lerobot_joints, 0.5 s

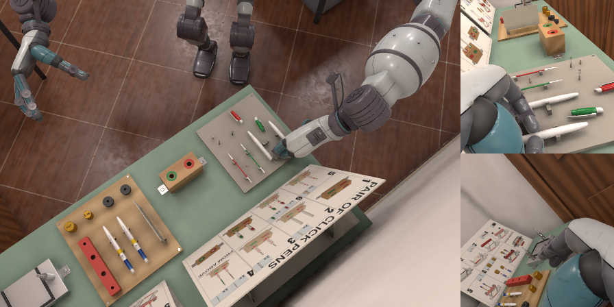R joints 90 79 -61 126 13 -29 151, 761 -260 963, 53 81 -26, 84 -55 1, 119, tips 21 -14 152, 30 130 154, 6 130 155. L joints 99 68 -62 99 107 -60 -8, 728 309 816, -23 -30 -93, -79 62 0, 0, tips 24 -45 133, 27 -71 136, 9 -54 93. Torso joints 269. Base. Camera 1156 226 1838, -34 -5 -94, -17 99 0
{"right_j1.pos": 90.3, "right_j2.pos": 78.6, "right_j3.pos": -60.8, "right_j4.pos": 126.4, "right_j5.pos": 13.3, "right_j6.pos": -29.1, "right_j7.pos": 151.0, "right_grip.pos": 100, "right_thumb_x.pos": 21.4, "right_thumb_y.pos": -13.6, "right_thumb_z.pos": 151.9, "right_index_x.pos": 29.9, "right_index_y.pos": 129.6, "right_index_z.pos": 153.6, "right_middle_x.pos": 5.8, "right_middle_y.pos": 130.3, "right_middle_z.pos": 154.5, "left_j1.pos": 98.7, "left_j2.pos": 67.7, "left_j3.pos": -61.9, "left_j4.pos": 99.3, "left_j5.pos": 107.2, "left_j6.pos": -59.9, "left_j7.pos": -8.5, "left_grip.pos": 0, "left_thumb_x.pos": 24.3, "left_thumb_y.pos": -45.2, "left_thumb_z.pos": 133.2, "left_index_x.pos": 27.0, "left_index_y.pos": -71.3, "left_index_z.pos": 135.9, "left_middle_x.pos": 8.5, "left_middle_y.pos": -54.4, "left_middle_z.pos": 92.6, "t1.pos": 269.1, "forward.pos": 0.0, "left.pos": 0.0, "turn_left.pos": 0.0}

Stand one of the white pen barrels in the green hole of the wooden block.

{"right_j1.pos": 90.0, "right_j2.pos": 78.6, "right_j3.pos": -60.9, "right_j4.pos": 126.3, "right_j5.pos": 12.8, "right_j6.pos": -28.9, "right_j7.pos": 151.3, "right_grip.pos": 100, "right_thumb_x.pos": 21.2, "right_thumb_y.pos": -13.5, "right_thumb_z.pos": 151.9, "right_index_x.pos": 30.0, "right_index_y.pos": 129.5, "right_index_z.pos": 153.6, "right_middle_x.pos": 5.7, "right_middle_y.pos": 130.2, "right_middle_z.pos": 154.5, "left_j1.pos": 101.1, "left_j2.pos": 67.8, "left_j3.pos": -63.0, "left_j4.pos": 100.2, "left_j5.pos": 106.3, "left_j6.pos": -60.3, "left_j7.pos": -7.0, "left_grip.pos": 0, "left_thumb_x.pos": 24.2, "left_thumb_y.pos": -47.9, "left_thumb_z.pos": 131.6, "left_index_x.pos": 27.6, "left_index_y.pos": -66.8, "left_index_z.pos": 134.0, "left_middle_x.pos": 8.6, "left_middle_y.pos": -53.7, "left_middle_z.pos": 85.1, "t1.pos": 271.0, "forward.pos": 0.2, "left.pos": -0.1, "turn_left.pos": 0.0}
